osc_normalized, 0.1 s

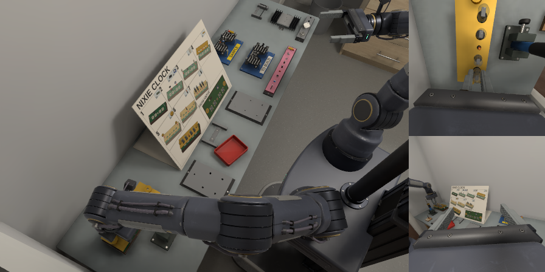R 326 -315 1110, 76 64 -7, 64 -76 -5, 110. L 457 529 876, 0 0 -100, -99 -16 0, 17. Camera 183 595 1759, 27 -44 -86, -80 -60 5

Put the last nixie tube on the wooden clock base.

[0.000, 0.000, 0.000, 0.000, 0.000, 0.000, -1.00, -0.001, 0.003, -0.007, 0.000, 0.000, 0.000, 1.00]
